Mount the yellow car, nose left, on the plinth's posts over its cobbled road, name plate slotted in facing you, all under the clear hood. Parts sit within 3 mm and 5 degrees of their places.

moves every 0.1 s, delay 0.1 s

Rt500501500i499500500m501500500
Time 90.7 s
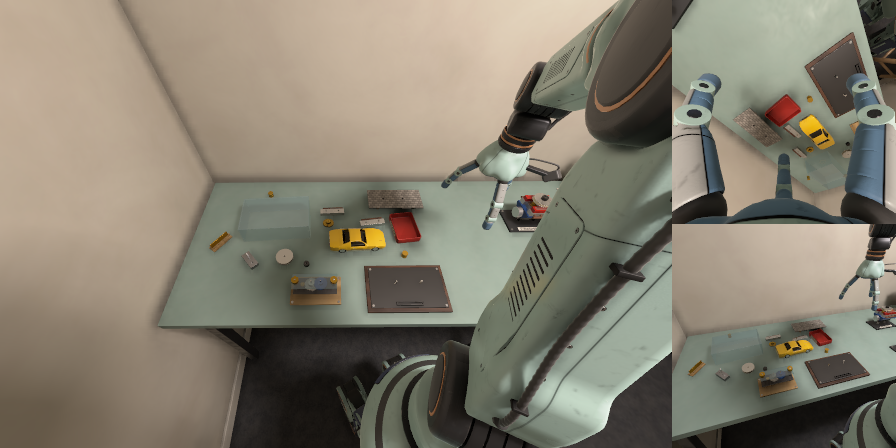C553 R586611356500600499409500458142t500418647i571541647m429541647e552510286

R498503505t500505500i496498500m504498500
R494507511
R488513522500499500500t500504501i495497502m505497502
R481519532500498500500t500513503i483490504m517490504
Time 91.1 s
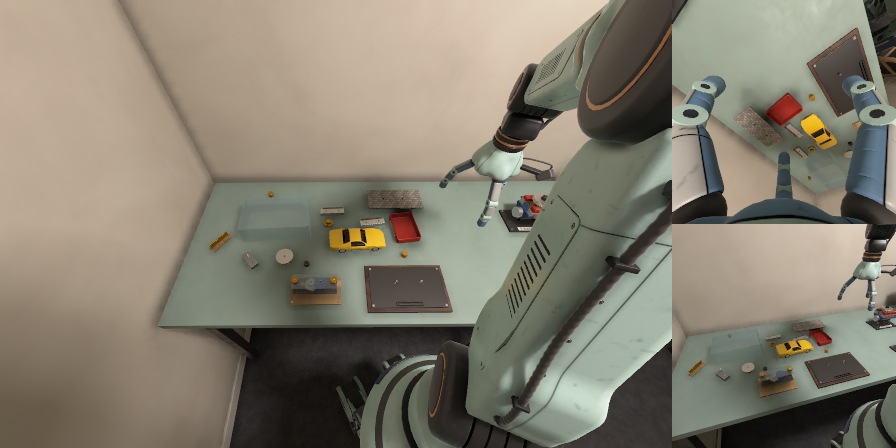C553 R584613359500600499409500458138t500423647i567539647m433539647e552511288

R477524540500498500500t500505501i493496502m507496502
R475527545501498500500t500511502i485491502m515491502
R473529548501498500500t500493498i510505497m490505497
R472529548501498501500
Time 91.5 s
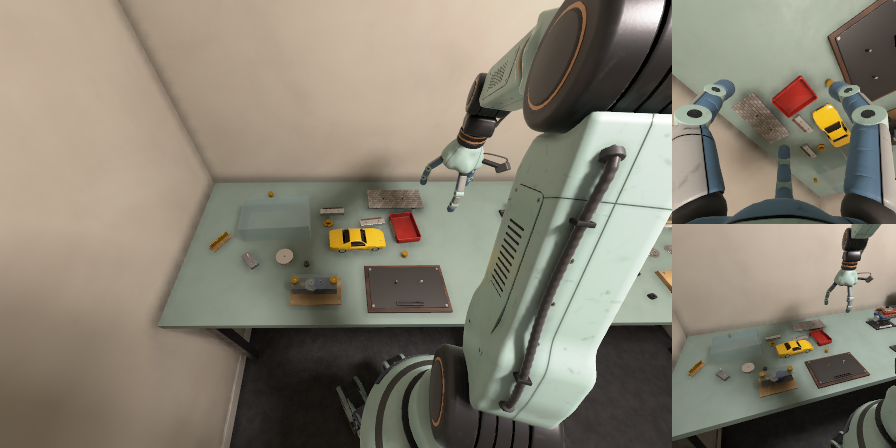C553 R574624377501600499411500455111t500433649i554531650m447531650e553518302

R473529547501498501500
R473530547501498501500t500497499
R474531546501498500500
R475533545501498500500
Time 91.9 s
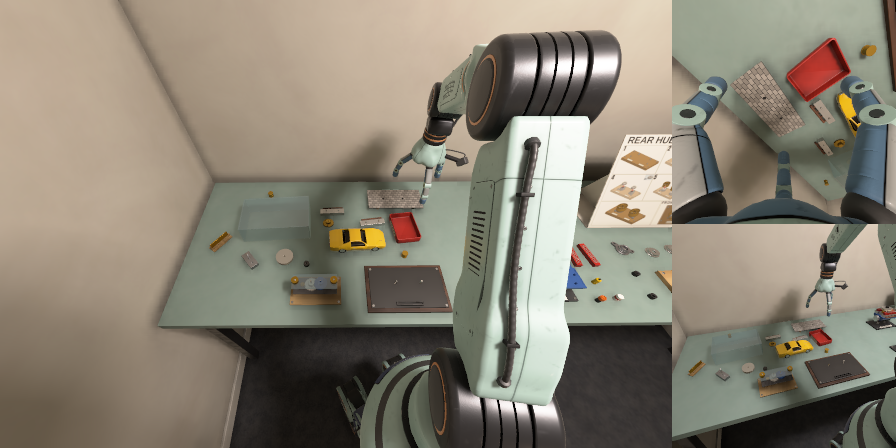C553 R562637397500600499412500452136t500424647i566538647m434538647e551531320

R479537538501498501500
R484541528501498501500
R491536517502498500500
R497528507
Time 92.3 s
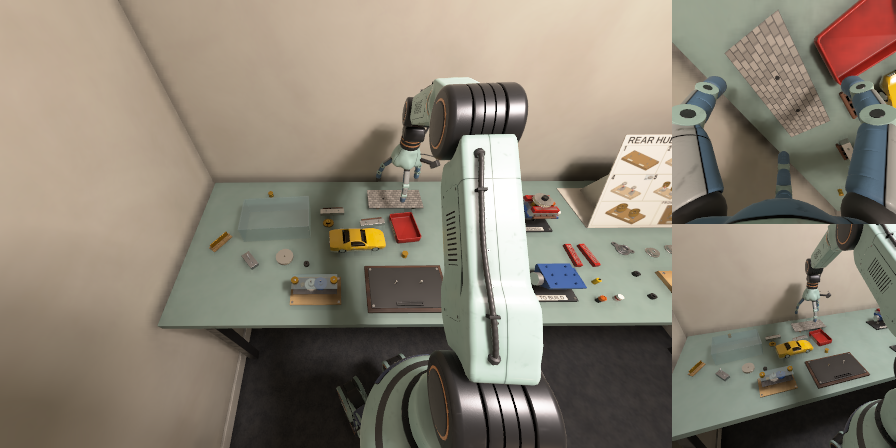C553 R554653412500600499414499449137t500424647i566538647m434538647e548549334

R500517501
hold
hold
hold
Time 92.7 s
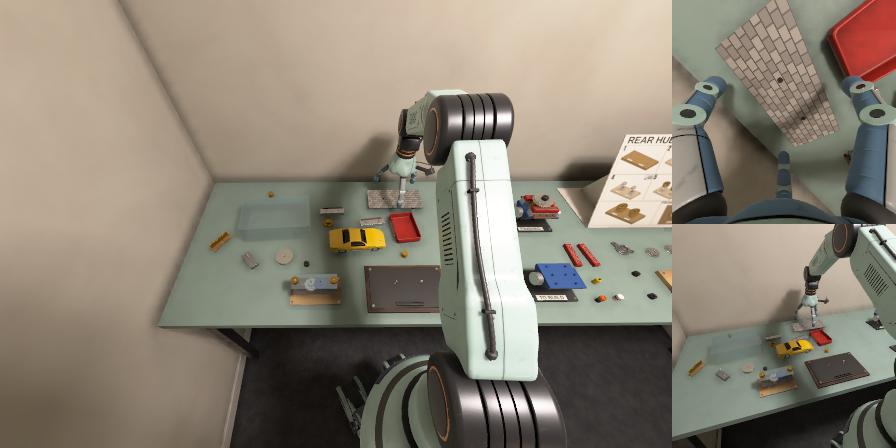C553 R554659413500600500414500449137t500424647i566538647m434538647e548554337

hold
R501507502
R501514504
R501519503
R500519501
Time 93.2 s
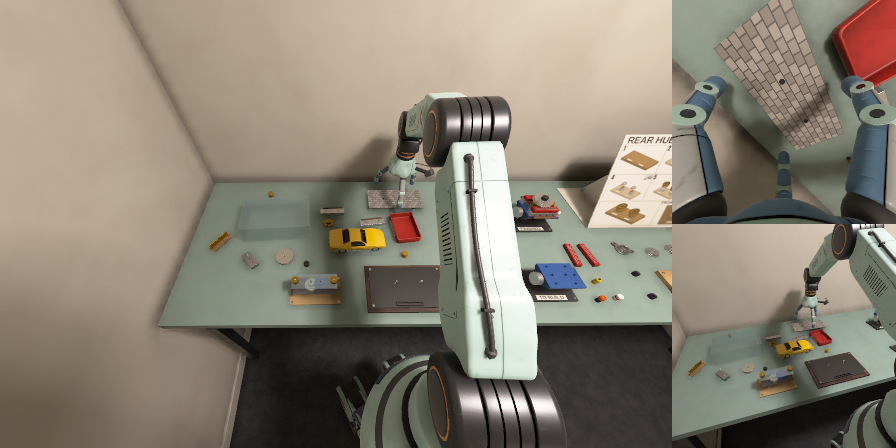C553 R554662414500600500414500449137t500424647i566538647m434538647e548556338

R500515500500499500500
R500510500
R500505501500500500500
hold
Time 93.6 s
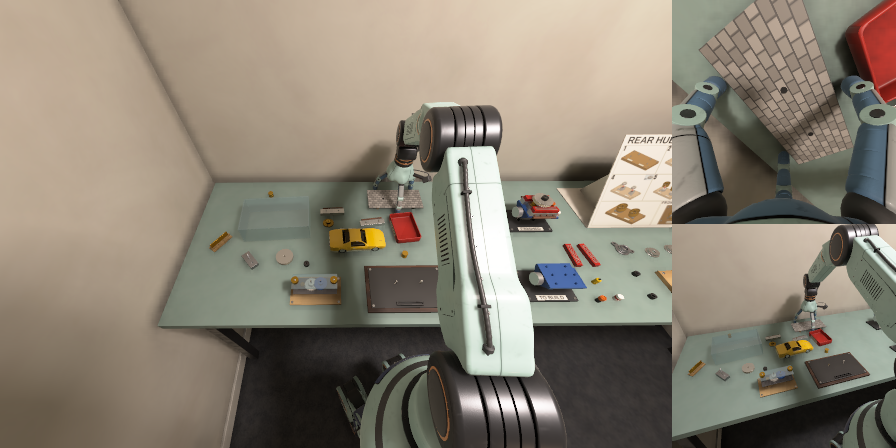C553 R554668414500600500415500448137t500424647i566538647m434538647e548560340

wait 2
Rt500506500i497499500m503499500
hold
Ri497499499m503499499
Ri497498499m503498499
Rt500501500i497498500m503498500
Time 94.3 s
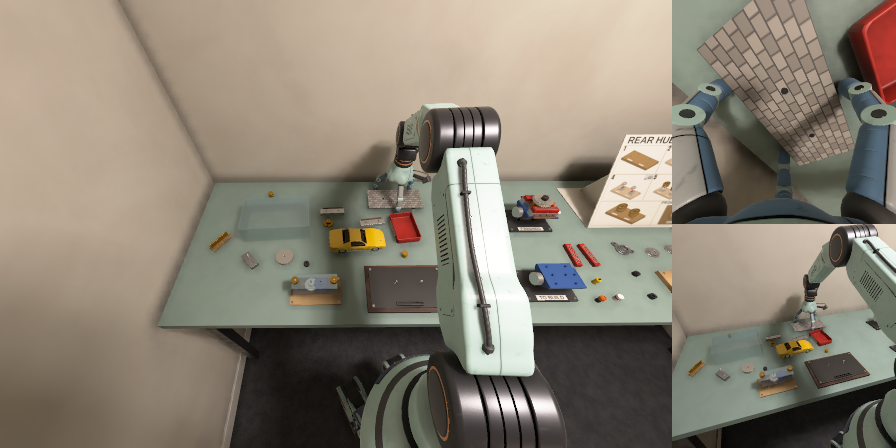C553 R554669414500600500414500448127t500429647i562536647m438536647e548561340

Rt500499500i496498500m504498500
Rt500497500i496498500m504498500
Ri500500499m504498500
Rt500502500i497498501m503499501
Rt500508501i492496502m507496502
hold
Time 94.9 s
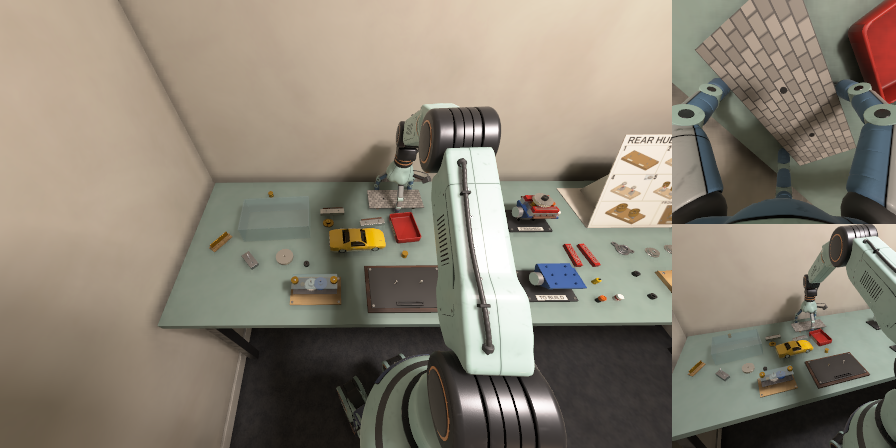C553 R554669414500600500414500448123t500428647i560534646m441533647e548561340

Rt500506501i491495502m508496501
Ri491495501
hold
hold
R500495499
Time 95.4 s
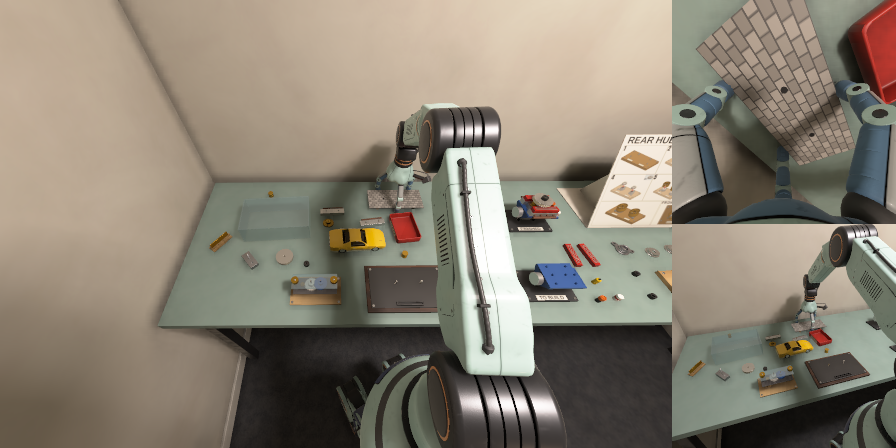C553 R554669414500600500414500448117t500432647i559534647m444530648e548561340

R500489499t500504500
R500480500
R500471501
R500463500
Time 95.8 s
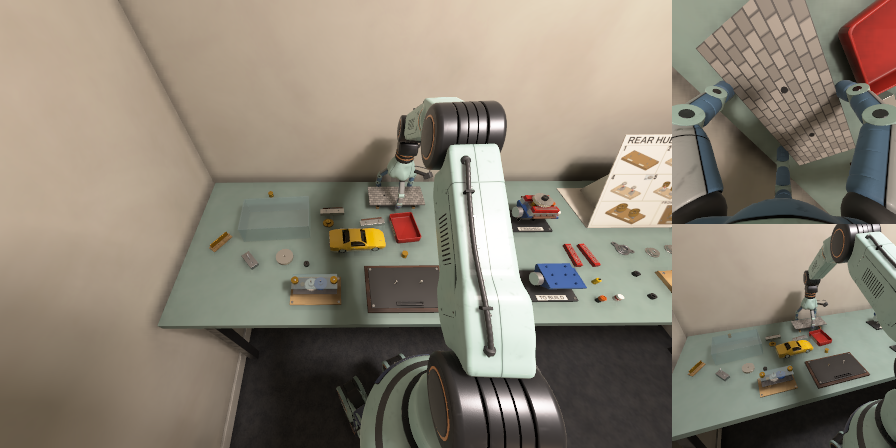C553 R554663414500600500414500448117t500433647i559534647m444530648e548558339

R500459500
R500466500
R500476500
R500488500
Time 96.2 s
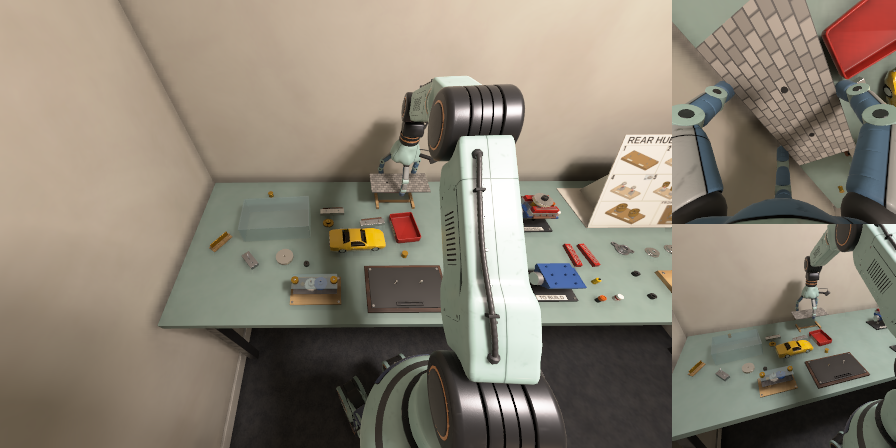C553 R554647414500600500414500448117t500433647i559534647m444530648e548550335

hold
hold
B499500499
B496501491
B489504477
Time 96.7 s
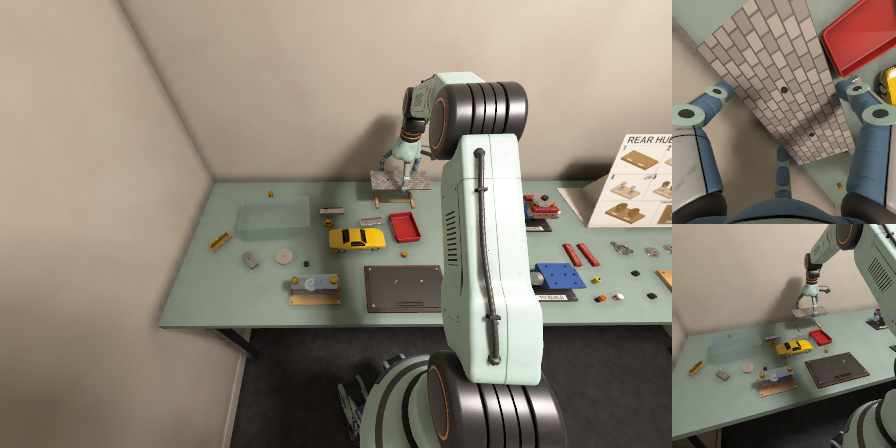C553 R554646414500600500414500448117t500433647i559534647m444530648e548549334

B480507461
B473509448
B468511437
B465513432
